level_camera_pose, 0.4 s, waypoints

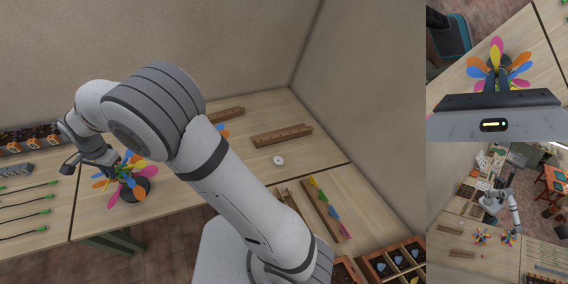R -352 581 293, -3 99 -12, -97 0 24, 8. Base. Head 11 53. Camera 801, 0 80 60, 100 0 0
R412645323497599488403500524008 B500500500 E500500

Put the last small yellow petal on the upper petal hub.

R414647323495598480403500524006 E500499
